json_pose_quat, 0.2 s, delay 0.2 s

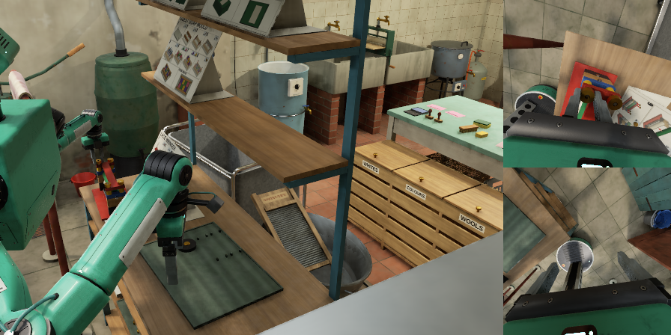R 506 -280 1346, 0 0 -100, 0 -100 0, 110. L 25 917 1025, 0 -1 -100, 86 51 0, 24. Base. Camera 621 -1097 1957, 5 90 -44, 100 -5 0
{"right": {"position": [0.506, -0.280, 1.346], "rotation": [0.000, -1.000, 0.000, 0.001], "gripper": 0.110}, "left": {"position": [0.025, 0.917, 1.025], "rotation": [0.001, 0.496, 0.868, -0.003], "gripper": 0.024}, "base": [0.000, 0.000, 0.000]}

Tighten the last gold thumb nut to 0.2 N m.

{"right": {"position": [0.506, -0.279, 1.346], "rotation": [0.000, -1.000, 0.000, 0.000]}, "left": {"position": [0.025, 0.919, 1.026], "rotation": [0.001, 0.808, 0.589, -0.004], "gripper": 0.000}}
